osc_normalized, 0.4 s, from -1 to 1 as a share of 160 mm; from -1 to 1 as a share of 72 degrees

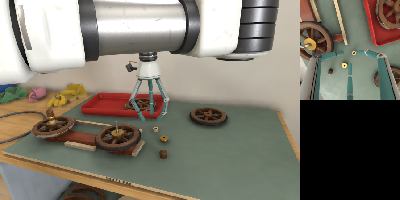R 532 -250 84, -1 1 -100, 74 -68 -1, 48, tips 0 -31 200, 26 16 199, -26 15 199. Base. Camera -73 -492 415, 86 34 -38, 35 -94 -6

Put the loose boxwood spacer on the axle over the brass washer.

[0.068, -0.046, -0.158, 0.000, 0.000, 0.000, 0.45, 0.000, 0.000, 0.000, 0.000, 0.000, 0.000, 0.000, 0.000, 0.000, 0.000, 0.000, 0.000]
